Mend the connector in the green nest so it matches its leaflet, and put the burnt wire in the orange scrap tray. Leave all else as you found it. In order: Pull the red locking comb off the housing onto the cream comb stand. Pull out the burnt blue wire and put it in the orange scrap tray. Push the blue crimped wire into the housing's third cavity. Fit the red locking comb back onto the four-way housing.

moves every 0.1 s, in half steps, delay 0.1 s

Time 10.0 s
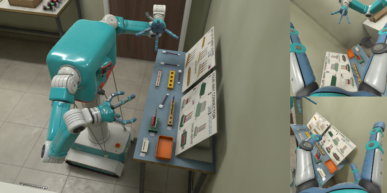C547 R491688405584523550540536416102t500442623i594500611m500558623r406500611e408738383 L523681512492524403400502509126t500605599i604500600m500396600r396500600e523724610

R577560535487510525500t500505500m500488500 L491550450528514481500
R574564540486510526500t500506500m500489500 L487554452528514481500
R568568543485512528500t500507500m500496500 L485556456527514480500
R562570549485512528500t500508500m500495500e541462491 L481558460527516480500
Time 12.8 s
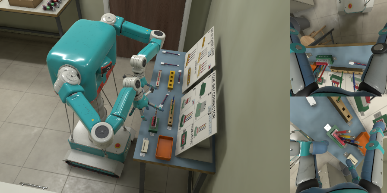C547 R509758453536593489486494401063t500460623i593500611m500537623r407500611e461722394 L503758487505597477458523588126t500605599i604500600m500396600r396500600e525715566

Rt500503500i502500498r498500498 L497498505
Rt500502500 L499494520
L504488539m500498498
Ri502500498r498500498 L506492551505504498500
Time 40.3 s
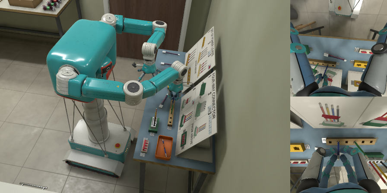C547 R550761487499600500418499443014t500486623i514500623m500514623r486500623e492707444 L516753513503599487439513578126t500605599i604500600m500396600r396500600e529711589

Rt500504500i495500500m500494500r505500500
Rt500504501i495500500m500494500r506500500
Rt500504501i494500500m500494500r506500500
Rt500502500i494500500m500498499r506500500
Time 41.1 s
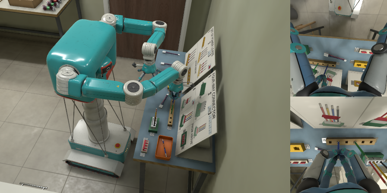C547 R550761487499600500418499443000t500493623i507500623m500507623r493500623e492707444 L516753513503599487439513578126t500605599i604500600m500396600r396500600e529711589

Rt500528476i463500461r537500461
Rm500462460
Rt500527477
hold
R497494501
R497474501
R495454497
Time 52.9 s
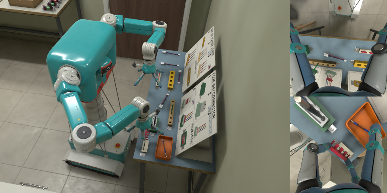C547 R509766430513599497482499402051t500468623i589500614m500532623r408500613e448710384 L516753513503599487439513578126t500605599i604500600m500396600r396500600e529711589

R517498595t500517494i498500501m500476491r504500503
R520508581m500475490r505500503
R517512552t500518493i499500500m500474489r502500502
R514516525t500519493i498500501m500472489r502500501
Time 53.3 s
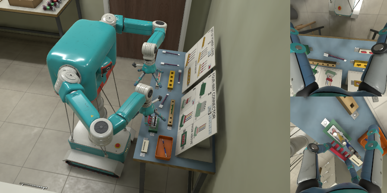C547 R513765450513599497482499402051t500468623i586500616m500532623r412500615e463713394 L516753513503599487439513578126t500605599i604500600m500396600r396500600e529711589

R508512507t500520492i498500501m500471488r503500502
Rt500521492i497500502m500470487r502500501
R500500500t500521491m500469486r503500501
Rt500522491i498500501m500467485r502500501
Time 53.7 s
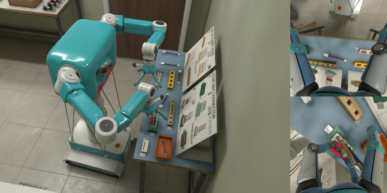C547 R515767453514599497482500402051t500469623i584500617m500532623r415500617e465715396 L516753513503599487439513578126t500605599i604500600m500396600r396500600e529711589

Rt500523490i498500501m500466484r503500502
Ri498500501m500465483
Rt500524489i498500501m500464481r503500502
Rt500525489m500463480
Ri498500501m500462479
Rt500526488i498500501m500461478r502500501
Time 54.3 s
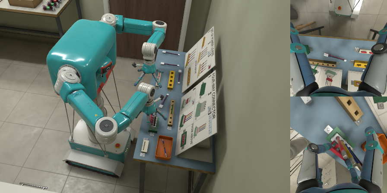C547 R515768453514599497482500402050t500469622i581500619m500533623r419500619e465716396 L516753513503599487439513578126t500605599i604500600m500396600r396500600e529711589

Rt500527487m500460477
R504498500497500501500t500528487i498500501m500459476r502500501
R516502500t500528486i498500501m500458475r502500501
R521506500497502501500t500529486i498500501m500457474r502500501
R511512501t500530485i498500501m500456473r502500501
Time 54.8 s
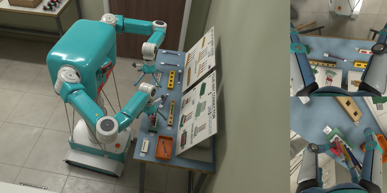C547 R517768453513599496482498402050t500469622i579500620m500533623r421500620e467716397 L516753513503599487439513578126t500605599i604500600m500396600r396500600e529711589

R502512501
hold
Rt500530484i498500501m500456471r502500501
hold
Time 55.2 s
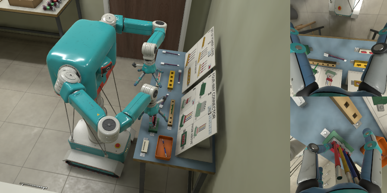C547 R519771453513599495481498402050t500470622i577500621m500533623r423500621e467717398 L516753513503599487439513578126t500605599i604500600m500396600r396500600e529711589

hold
R498508499
R498518499
R498520499
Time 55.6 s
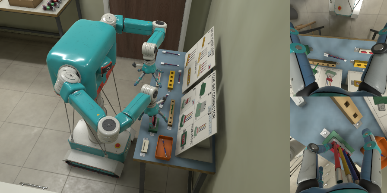C547 R519772453513599495481498402050t500470622i576500622m500533623r424500622e467717398 L516753513503599487439513578126t500605599i604500600m500396600r396500600e529711589

R498524499
R498514499
R498502499
R498494499
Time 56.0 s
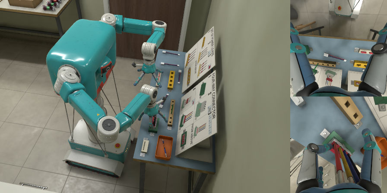C547 R519772453513599495481497402050t500471621i576500622m500534623r424500622e467718399 L516753513503599487439513578126t500605599i604500600m500396600r396500600e529711589

R498486499
R498486499
R498490499
hold
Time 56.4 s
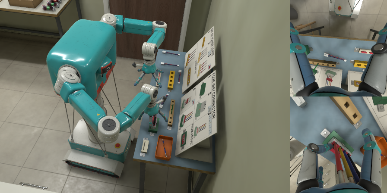C547 R519771453513599495481498402050t500471621i576500622m500534623r424500622e468717398 L516753513503599487439513578126t500605599i604500600m500396600r396500600e529711589

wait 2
R498500499
R498506499t500523490m500463482
Rt500508497m500486496
Rt500499500m500501500
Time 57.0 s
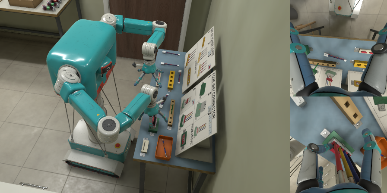C547 R519772453513599496482498402050t500470622i576500622m500534623r424500622e467717398 L516753513503599487439513578126t500605599i604500600m500396600r396500600e529711589

R498498499t500498500m500502500
Rt500497500m500504500
Rt500497500m500505500
Rt500495501i510500495r490500495
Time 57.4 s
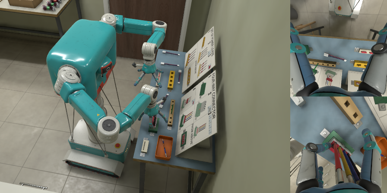C547 R519772453513599495481498402056t500466622i576500622m500536623r424500622e467717398 L516753513503599487439513578126t500605599i604500600m500396600r396500600e529711589

Rt500494501i514500492r488500493
Rt500496501i516500490r488500493
Ri511500492r489500491
Ri508500494r490500492
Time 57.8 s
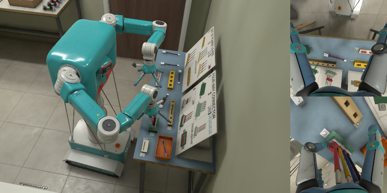C547 R519772452513599495481498402065t500461623i589500614m500539623r413500616e467717398 L516753513503599487439513578126t500605599i604500600m500396600r396500600e529711589

Ri505500496
hold
hold
R492472502t500491500i501500499m500509500r498500498
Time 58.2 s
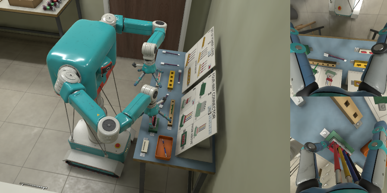C547 R519772453513599495481498402065t500461623i595500609m500539623r405500610e467717398 L516753513503599487439513578126t500605599i604500600m500396600r396500600e529711589

R485446503498498495500t500488500m500512500
R470430504497498480500t500489500
R453428507496498469500r498500498
R437426511497498467500m500503500
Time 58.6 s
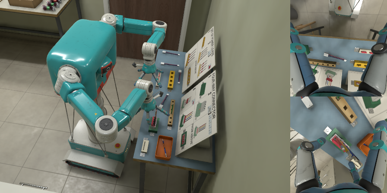C547 R515761453522597494482498402087t500450623i596500609m500550623r406500610e466713396 L516753513503599487439513578126t500605599i604500600m500396600r396500600e529711589

R427428517496498473500
R429440523498500483500
R435454524499500490500
R452468522498496495500e519556524
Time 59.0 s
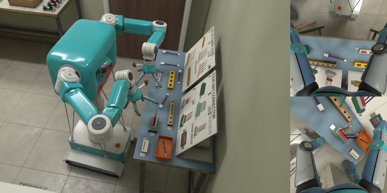C547 R500747457540592493483499401089t500449623i596500609m500551623r406500610e461706392 L516753513503599487439513578126t500605599i604500600m500396600r396500600e529711589

R471480512498498499500e524628540
R487492500502502501500e512606536
hold
R497496501
